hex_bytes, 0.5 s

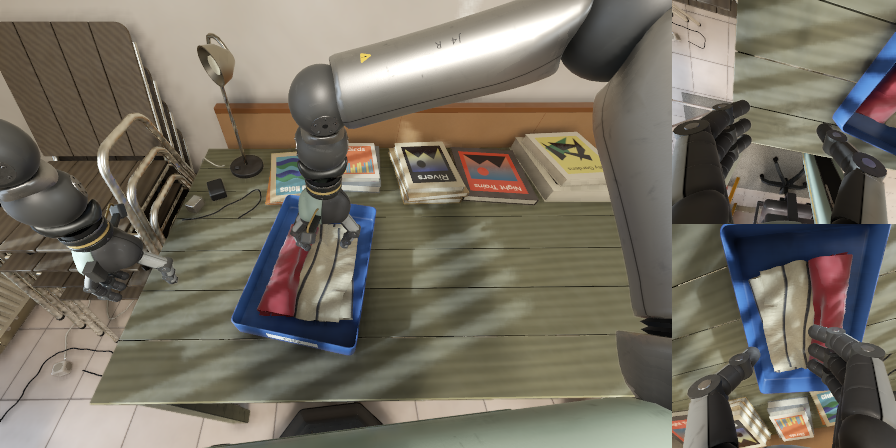R -18 460 332, 1 100 1, -98 1 20, 56, tips 0 -38 145, 23 36 146, 0 36 146, -23 35 146. L -373 484 247, -1 100 1, 99 1 17, 77, tips 0 48 145, 23 -47 146, 0 -47 147, -23 -47 147. Base. Camera 659, 0 78 63, 100 0 0

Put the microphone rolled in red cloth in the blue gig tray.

done
